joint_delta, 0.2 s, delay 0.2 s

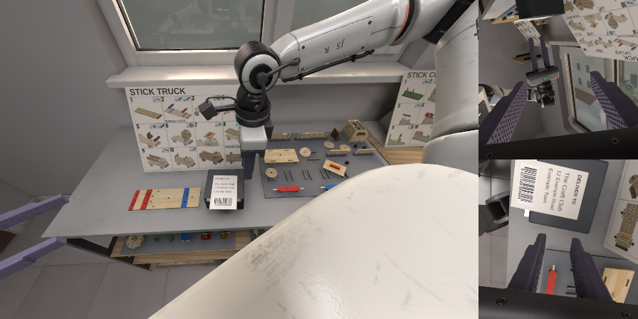R joints 130 51 -125 128 -72 73 7, 353 -210 147, 1 1 -100, 86 -51 0, 34. L joints 40 67 -56 87 -13 74 -104, 431 196 183, 0 -100 0, 100 0 0, 89. Torso joints 268. Base. Head -33 49. Camera 135 -43 499, 55 -36 -75, -55 -84 0

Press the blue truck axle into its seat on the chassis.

R492801511599395657380500 L501501500501500499501500 T499 B500500500
